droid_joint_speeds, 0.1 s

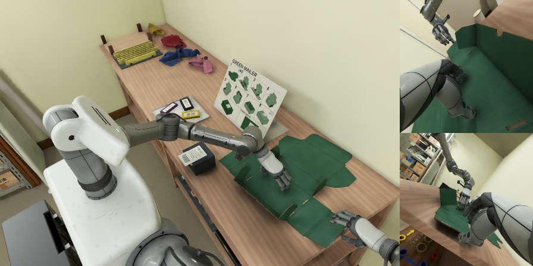R joints 33 41 -16 60 120 -85 -90, 626 -292 54, 5 60 -80, 6 80 60, 45, tips 14 20 134, 25 81 135, 6 81 135, -11 82 131. L joints 50 32 -63 89 71 -48 -36, 643 16 17, 18 -1 -98, -2 100 -2, 80, tips 11 -3 133, 25 -103 134, 7 -96 135, -11 -97 131. Torso joints 797. Base. Camera 47 -455 1016, 37 64 -68, 79 -60 -13

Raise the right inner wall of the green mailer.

[-0.02, -0.03, -0.01, 0.08, -0.02, 0.07, 0.05, 0.57, 0.000, 0.000, 0.000, 0.000, 0.000, 0.000, 0.000, 0.000, 0.000, 0.000, 0.000, 0.000, 0.00, 0.00, 0.00, 0.00, 0.00, 0.00, 0.00, 0.37, 0.000, 0.000, 0.000, 0.000, 0.000, 0.000, 0.000, 0.000, 0.000, 0.000, 0.000, 0.000, 0.000, 0.000, 0.000, 0.00]
